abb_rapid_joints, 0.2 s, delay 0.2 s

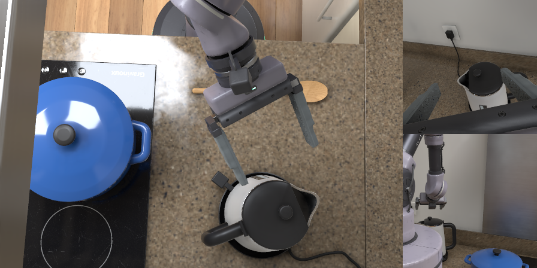R joints 3 38 135 126 58 -8, 527 97 327, 70 44 -57, 51 -86 -3, 110. Torso joints 443. Camera 606 -21 1063, -15 1 -99, -4 100 1
MoveAbsJ [3.1,37.8,135.0,126.2,58.1,-8.2], vmax, fine, tool0;
g_MoveTo 110.0;
Set_torso [443.3];

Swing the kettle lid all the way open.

MoveAbsJ [-4.5,43.8,126.2,143.2,47.5,-7.0], vmax, fine, tool0;
